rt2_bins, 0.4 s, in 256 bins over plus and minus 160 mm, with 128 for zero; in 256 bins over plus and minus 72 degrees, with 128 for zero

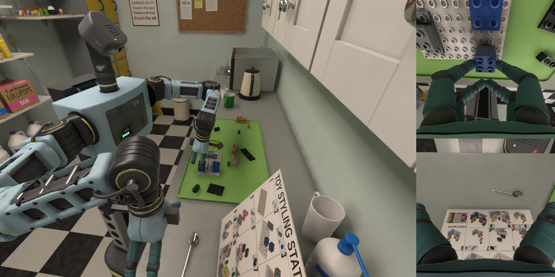R 467 -352 222, 0 0 -100, -25 97 0, 112, tips 19 -95 113, 19 94 113, -19 94 113, -19 -94 113. L 348 100 55, -18 -2 -98, 28 -96 -3, 27, tips 18 21 130, 19 -22 131, -19 -6 126, -19 7 127. Base. Camera 646 -520 636, -31 77 -55, 93 37 0

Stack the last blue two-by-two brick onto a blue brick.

0 128 128 128 128 128 128 0 128 128 128 128 128 128 128 128 128 128 128 128 128 128 138 128 128 128 153 128 137 129 128 122 128 128 113 131 128 142 132 128 128 128
